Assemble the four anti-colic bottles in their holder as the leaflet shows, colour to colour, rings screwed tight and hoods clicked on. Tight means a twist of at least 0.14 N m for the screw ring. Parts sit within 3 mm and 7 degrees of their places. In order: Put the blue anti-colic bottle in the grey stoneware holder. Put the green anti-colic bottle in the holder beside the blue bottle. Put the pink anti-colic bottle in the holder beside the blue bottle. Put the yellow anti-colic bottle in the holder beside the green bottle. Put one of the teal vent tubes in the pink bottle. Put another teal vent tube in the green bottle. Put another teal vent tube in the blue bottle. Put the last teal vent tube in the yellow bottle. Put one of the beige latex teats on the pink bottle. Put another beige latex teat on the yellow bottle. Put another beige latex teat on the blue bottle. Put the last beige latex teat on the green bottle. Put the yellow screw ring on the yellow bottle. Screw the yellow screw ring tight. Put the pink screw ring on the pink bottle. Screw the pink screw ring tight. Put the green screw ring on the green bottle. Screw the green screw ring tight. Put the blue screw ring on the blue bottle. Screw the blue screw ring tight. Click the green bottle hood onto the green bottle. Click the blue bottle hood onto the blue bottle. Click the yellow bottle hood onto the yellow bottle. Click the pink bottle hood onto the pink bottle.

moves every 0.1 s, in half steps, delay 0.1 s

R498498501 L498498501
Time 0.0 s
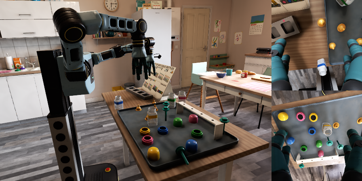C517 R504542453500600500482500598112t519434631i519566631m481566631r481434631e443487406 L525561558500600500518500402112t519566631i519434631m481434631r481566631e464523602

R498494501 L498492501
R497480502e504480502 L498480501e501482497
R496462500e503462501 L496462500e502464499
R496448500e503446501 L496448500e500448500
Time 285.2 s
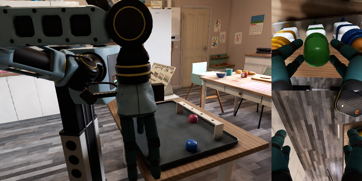C517 R500551320500600500484500599112t519434631i519566631m481566631r481434631e424497328 L496590633495600496540498408053t519534631i519466630m481466631r481534631e467525567

L501450497e493490500
L506428487
L512420470500504500500
L528436433500510500500
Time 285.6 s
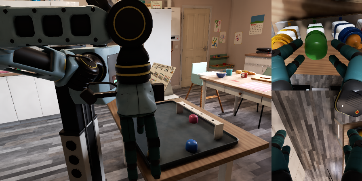C517 R500551320500600499484501599112t519434631i519566631m481566631r481434631e424497328 L497582632496600496540498408053t518534631i519466630m481466631r481534631e464522566

L544458396500516500500
L557484367500520500500e426490476
L561502351499524498500e436500477
L563512346499526498500e449502479
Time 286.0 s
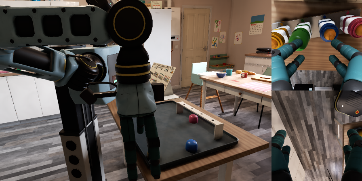C517 R499551320500600499484501599112t519434631i519566631m481566631r481434631e424497328 L504576616495600498531499405053t518534631i519466630m481466631r481534631e452519562

L564516343497528499500e466502485
L563516341497530499500e478502490
L560518340496532498500e494504497
L558518341496534498500e501506502
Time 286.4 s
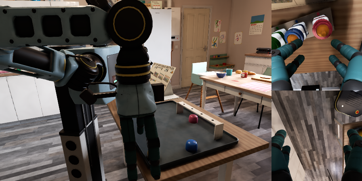C517 R500551320500600499484501599112t519434631i519566631m481566631r481434631e424497328 L514578591495600499516500401053t518534631i519466630m481466631r481534631e447519560

L557518340496536498500e516502507
L557518340496538498500e529504513
L554518339496538498500e541506518
L554516339496538498500e560506523
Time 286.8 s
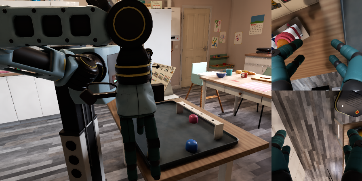C517 R500551320500600500484501599112t519434631i519566631m481566631r481434631e424497328 L524581565495600500496500400053t518534631i519466630m481466631r481534631e451520562

L552516338497540499500e576508528
L550516339499540498500e597514527
L549518337498540497500
L547518338498542497500
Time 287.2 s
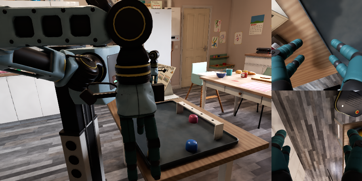C517 R500551320500600500484500599112t519434631i519566631m481566631r481434631e424497328 L532584539496600501474500403053t518534631i519466630m481466631r481534631e466521566

L545518338496542498500
L544516336496542498500
L542516337496540498500
L541516335496540498500
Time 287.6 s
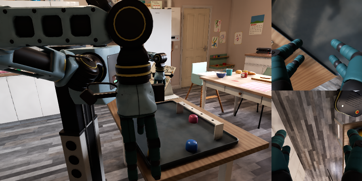C517 R500551320500600499484501599112t519434631i519566631m481566631r481434631e424497328 L540587513497600502452500412053t518534631i519466630m481466631r481534631e492525566

L538518335496540498500e670530434
L538518335496540498500e663526415
L535516334498540497500
L534516335498538497500
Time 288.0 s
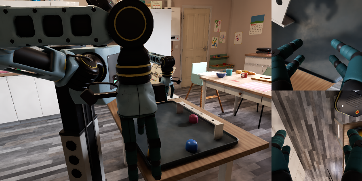C517 R500551320500600499484501599112t519434631i519566631m481566631r481434631e424497328 L546590487497600501434499425053t518534631i519466630m481466631r481534631e519529553

L532516336498538497500
L529516335496536498500
L529516335496534498500
L528516333496532498500
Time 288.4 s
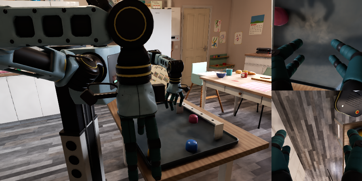C517 R500551320500600499484501599112t519434631i519566631m481566631r481434631e423497328 L552593460498600502420500440053t518534631i519466630m481466631r481534631e537533530

L526516334496532498500
L525516335496530498500
L523520336495528496500
L520532347497524495500
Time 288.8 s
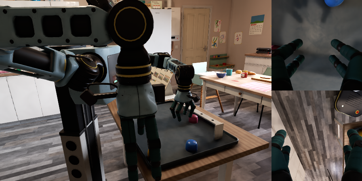C517 R500552320500600500484500599112t519434631i519566631m481566631r481434631e423497328 L556596433498600502411499455053t518534631i519466630m481466631r481534631e545536504

L517546365497522495500
L511556403498516497500
L506558443496510498500
L502542476
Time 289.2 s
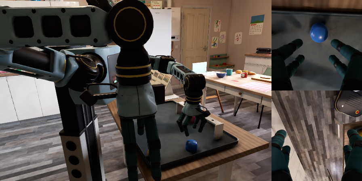C517 R500552320500600500484500599112t519434631i519566631m481566631r481434631e423497328 L559603412499600502406500465053t518534631i519466630m481466631r481534631e543539485

L499524494
hold
L498502501
hold
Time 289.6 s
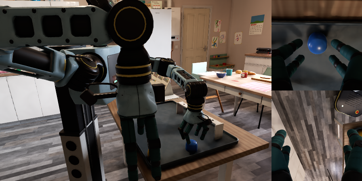C517 R500551320500600500484500599112t519434631i519566631m481566631r481434631e423497328 L559607410500600500406500467053t518534631i519466630m481466631r481534631e542541484

hold
hold
hold
L499498505
hold
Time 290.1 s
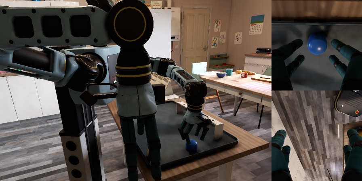C517 R500552320500600500484500599112t519434631i519566631m481566631r481434631e423497328 L559607410500600500406500467053t518534631i519466630m481466631r481534631e542541484

hold
hold
L495516503
L493534504
L493548504
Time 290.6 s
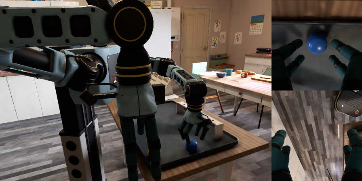C517 R500552320500600500484500599112t519434631i519566631m481566631r481434631e423497328 L559609411500600500406500467053t518534631i519466630m481466631r481534631e542542484

L495550503
L497544502
L498534501
L499520503
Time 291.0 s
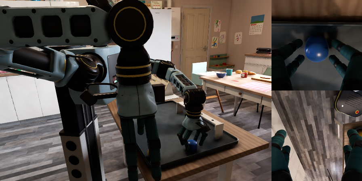C517 R500552320500600500484500599112t519434631i519566631m481566631r481434631e423497328 L559617411500600500406500466053t518534631i519466630m481466631r481534631e541545483

hold
L499502503499500498500
Lt500494500i500506500m500506500r500494500
Lt500488500i500512500m500512500r500488500
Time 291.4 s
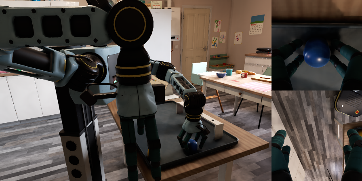C517 R500552320500600500484500599112t519434631i519566631m481566631r481434631e423497328 L559618411500600500406500467052t518534631i519466630m481466631r481534631e541546483

Lt500488500r500488500
Lt500488500i500511500m500512500r500488500
Lt500496499i500505499m500505499r500495499
Lt500489496i500517495m500518494r500483494
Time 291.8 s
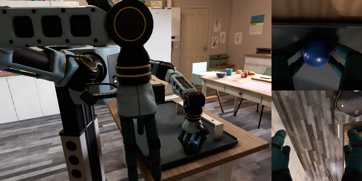C517 R500552320500600500484500599112t519434631i519566631m481566631r481434631e423497328 L559618411500600500406500467035t519525632i519474631m481473632r481525632e541546483

Lt500482492i500529488m500530487r500472488
Lt500479491i500532486m500533485r500469486
Lm500532486
Lt499481493
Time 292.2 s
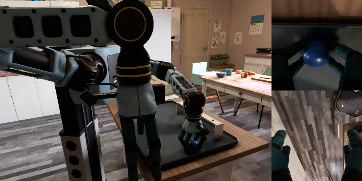C517 R500552320500600500484500599112t519434631i519566631m481566631r481434631e423497328 L559618411500600500406500467031t519523630i519475630m481475631r481523631e541546483

Lm500531487r500471487
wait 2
L499476505
L496454514
L494438545500490500500
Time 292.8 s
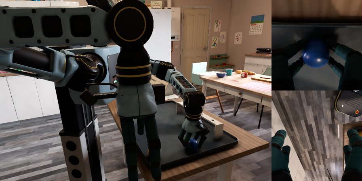C517 R500552320500600500484500599112t519434631i519566631m481566631r481434631e423497328 L559616411501600500406500467031t519523630i519475630m481475631r481523631e541544485

L490438582500480500500
L486448619500468500500
L483458646501460502500
L480464660501454502500
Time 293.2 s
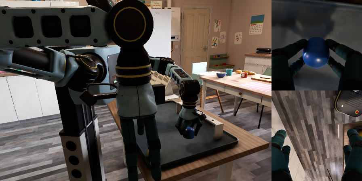C517 R500552320500600500484500599112t519434631i519566631m481566631r481434631e423497328 L557607427501600499412501453031t519523630i519475630m481475631r481523630e544540502

L475468665501448502500
L474468666501444502500
L471470665502442503500
L471470665502438503500
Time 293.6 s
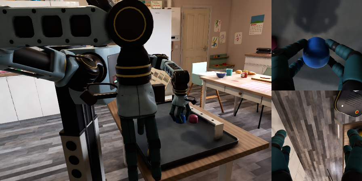C517 R500552320500600500484500599112t519434631i519566631m481566631r481434631e423497328 L554601453502600499429500429031t519523630i519475630m481475631r481523630e538537529

L468470664502436503500
L466470665502432503500
L465470663502430503500
L464472664502428503500
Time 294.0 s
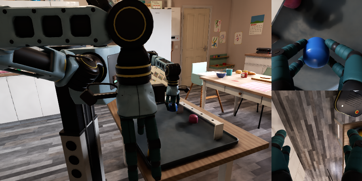C517 R500551320500600500484500599112t519434631i519566631m481566631r481434631e423497328 L549596480501600499460499408031t519523630i519475630m481475631r481523630e521532551

L463470663503428501500
L460470662503426501500
L457470661503426501500
L455470662501424502500e336464535
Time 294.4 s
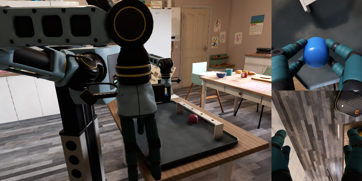C517 R500551320500600500484500599112t519434631i519566631m481566631r481434631e423497328 L544592506501600499500499400031t519523630i519475630m481475631r481523630e495525565

L454470661501424502500e341474516
L452470660501424502500
L451472658501426502500
L449470659501426502500t499482494i501531486m501531486r501471487
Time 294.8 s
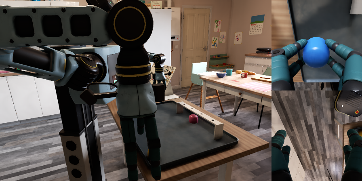C517 R500551320500600500484500599112t519434631i519566631m481566631r481434631e424497328 L537587532501600499541499409031t519523630i519475630m481475631r481523630e469521567

L447470660501428502500
L447470660501430502500e413492474
L445470659501430502500i501531487m501532486r501471488e428498475
L444470658501432502500i501531487m501531486r501471487e443498478
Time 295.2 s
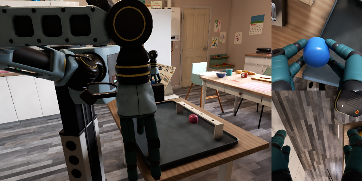C517 R500551320500600500484500599112t519434631i519566631m481566631r481434631e424497328 L529582558500600499573499432031t519523630i519475630m481475631r481523631e453519563

L441470657501434502500i501531487m501531486r501471487e459496482
L438470656504438502500i501531486m501531486r501471487e474494487
L438470656503442501500i501531487m501531486r501471487e487496494
L437470654503446501500i501531487m501531486r501471487e496494498
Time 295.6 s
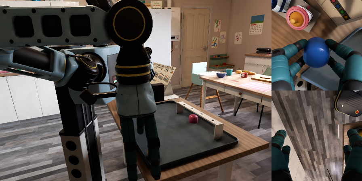C517 R500551320500600500484500599112t519434631i519566631m481566631r481434631e424497328 L520577583500600499592500461031t519523630i519475630m481475631r481523631e448519561

L436472653503450501500i501531487m501531486r501471487e509494504
L437486643503456501500t499482494i501531486m501531486r502471487e519498510
L444504627503462501500i502531486m502531486r502471487e525500511
L458526591503472501500i502531486m502531486r502471487e523510512
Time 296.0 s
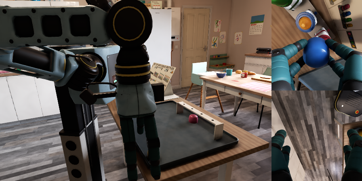C517 R499551320500600500484500599112t519434631i519566631m481566631r481434631e424497328 L511575607500600498599499486031t519523630i519475630m481475631r481523631e450519562

L474540555504482502500i502531486m502532486r502471487
L487534526i502531487m502532486r502471488
Li502531487m502531486r502471487
Li502531486m502531486r502471487
